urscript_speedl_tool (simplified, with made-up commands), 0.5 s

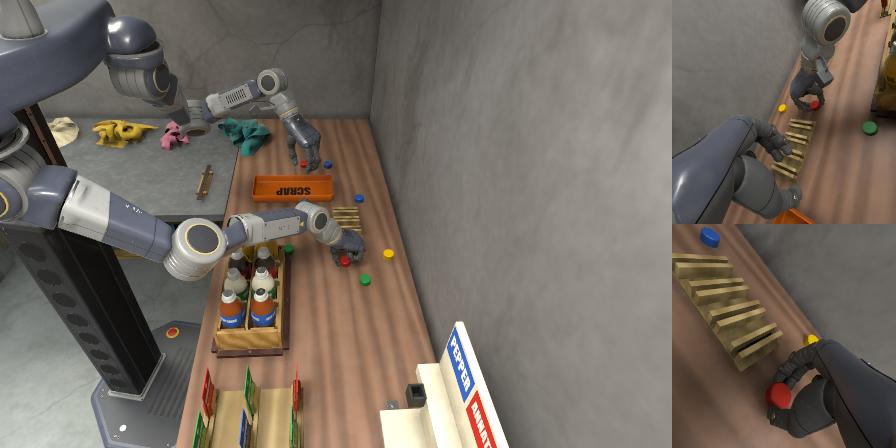R 58 819 782, 0 100 0, 89 0 46, 26, tips 15 25 125, 24 66 126, 6 66 126, -10 40 66, -21 39 59. L -73 635 977, 0 100 0, -79 0 62, 37, tips 15 -21 124, 24 -73 125, 6 -73 125, -10 -41 66, -22 -39 60. Base. Camera 834, 2 66 75, 100 -4 0

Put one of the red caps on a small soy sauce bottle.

right: speedl(in_tool([0.001, -0.001, -0.026, 0.00, 0.01, -0.02]), a=5)
right: rq_move(232)
right: set_thumb([0.001, 0.017, -0.004])
right: set_index([-0.002, -0.010, -0.004])
right: set_middle([0.000, -0.011, -0.004])
right: set_ring([0.000, 0.000, -0.010])
right: set_little([0.000, 0.001, -0.009])
left: speedl(in_tool([0.000, 0.000, 0.000, 0.00, 0.00, 0.00]), a=5)
left: rq_move(156)
left: set_thumb([0.000, 0.000, 0.000])
left: set_index([0.000, 0.000, 0.000])
left: set_middle([0.000, 0.000, 0.000])
left: set_ring([0.000, 0.000, 0.000])
left: set_little([0.000, 0.000, 0.000])
set_base([0.000, 0.000, 0.000])
